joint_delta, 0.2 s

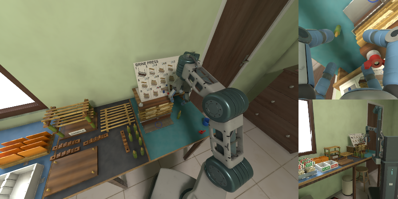R joints 15 -63 26 63 55 90 -54, 533 222 238, 0 1 -100, 67 74 1, 80, tips 0 -47 157, 47 0 157, 0 52 157, -47 0 157. Torso joints 594. Base. Head 25 45. Camera 14 197 706, 64 30 -71, 42 -91 0

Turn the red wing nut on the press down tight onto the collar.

R531420499504543501505496t500500500i500500500m500497500r499500500 B500500500
